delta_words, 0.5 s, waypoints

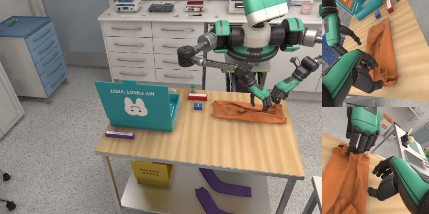R 442 846 1055, 0 100 0, 87 0 -49, 38, tips 15 20 124, 21 73 125, 4 73 125, -12 74 122, -28 76 110. L 568 859 1124, 1 100 1, 98 -1 19, 38, tips 15 -21 124, 21 -74 125, 4 -74 125, -13 -73 122, -28 -75 109. Base. Camera 1739, -4 62 79, 100 6 0

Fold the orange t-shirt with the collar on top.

R right 89 down 22 near 21 ccw 17 open 1t500500500i500500500m500500500r500500500l500500500 L right 1 down 20 away 16 cw 19t500500500i500500500m500500500r500500500l500500500 B500500500
